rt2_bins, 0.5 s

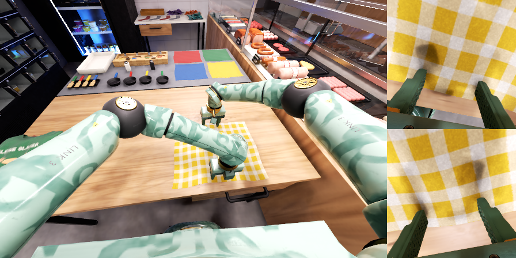R 591 -129 820, 5 0 -100, -5 100 0, 66. L 320 -133 818, -2 -1 -100, 7 -100 0, 66. Base. Head -4 52. Camera 148 -5 1352, 62 -4 -78, -7 -100 0

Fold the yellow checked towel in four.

0 128 128 126 128 128 128 101 128 128 126 128 128 128 103 128 128 128 128 128
